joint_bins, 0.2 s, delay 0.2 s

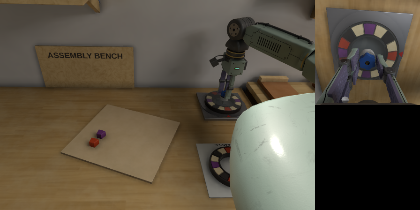R joints 44 112 -92 75 112 -93 118, 817 -53 72, 0 1 -100, -100 -5 0, 33. Torso joints 611. Base. Camera 44 261 543, 82 -5 -57, -4 -100 3

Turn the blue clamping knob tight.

128 128 128 128 128 128 128 170 128 128 128 128
